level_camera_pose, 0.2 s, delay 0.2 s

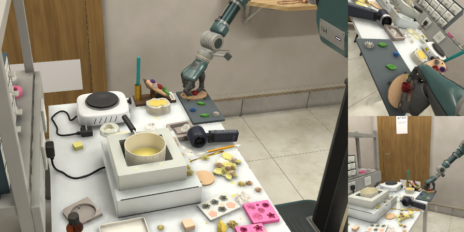R 100 818 1514, 0 100 0, -71 0 -70, 15, tips 17 26 106, 17 67 107, 6 45 66, -10 41 59, -21 40 54. Base. Camera 831, 1 52 86, 100 -2 0
R525704629500600500429500430015t500500500i500500500m500500500r500500500l500500500 B500500500

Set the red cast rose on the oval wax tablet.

R525701628500600500429500430021t499496500i499504500m500499503r500500502l500500502
